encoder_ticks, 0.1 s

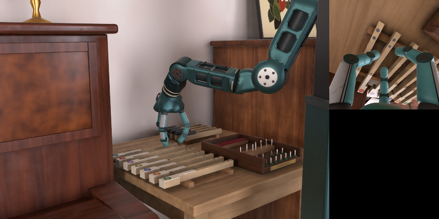R joints -59 17 84 -18 -65 -152, 346 377 62, 0 0 -100, -84 -54 0, 43, tips 0 -20 153, 30 17 153, -30 17 153. Torso joints 761. Base. Camera -845 481 371, 98 -7 -17, -8 -100 -2
1382,2242,2998,1844,1310,320,43,0,-20,153,30,17,153,-30,17,153,761,0,0,2048

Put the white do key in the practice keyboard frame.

1382,2241,2983,1842,1327,326,43,0,-20,153,30,17,153,-30,17,153,760,0,0,2048
